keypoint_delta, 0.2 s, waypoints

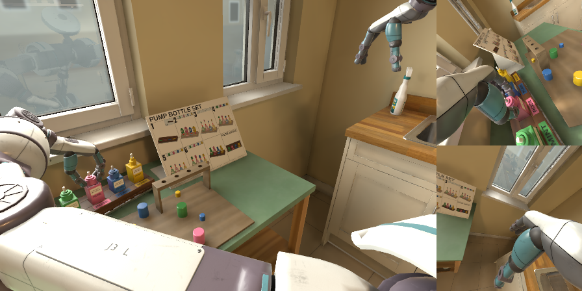R 499 136 814, 0 100 0, -24 0 97, 119, tips 21 -14 152, 30 130 154, 6 130 155. L -437 471 685, 1 100 4, -67 4 -74, 27, tips 29 -33 153, 34 -81 155, 8 -78 154. Base. Camera 1455, -1 46 89, 100 2 0

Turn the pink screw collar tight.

R500500500 L501498500494500494505499506t497505500i499494499m501493500
